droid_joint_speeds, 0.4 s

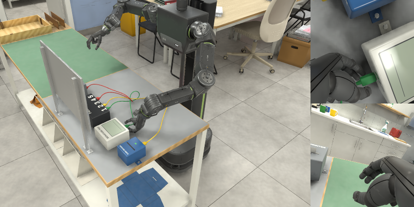R joints 68 87 -73 136 36 -59 96, 482 -300 182, 36 25 -90, 87 -42 24, 27, tips 13 33 104, 18 73 105, 3 73 106, -9 32 49, -18 32 45. L joints 52 44 -45 64 86 -70 113, 638 279 46, 38 -86 -35, 1 -37 93, 25, tips 14 -35 104, 18 -72 106, 2 -73 106, -8 -32 49, -18 -32 46. Torso joints 677. Base. Camera 1152 1149 912, -50 -63 -60, -79 62 1

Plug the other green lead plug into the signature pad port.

[0.00, 0.00, 0.00, 0.00, 0.00, 0.00, 0.00, 0.66, 0.000, 0.000, 0.000, 0.000, 0.000, 0.000, 0.000, 0.000, 0.000, 0.000, 0.000, 0.000, 0.000, 0.000, 0.000, -0.02, 0.13, 0.06, 0.05, 0.07, -0.07, -0.06, 0.67, 0.000, 0.000, 0.000, 0.000, -0.002, -0.002, 0.005, -0.002, -0.004, 0.000, 0.000, 0.000, 0.000, 0.000, 0.000, 0.000, 0.000, 0.000, 0.000]
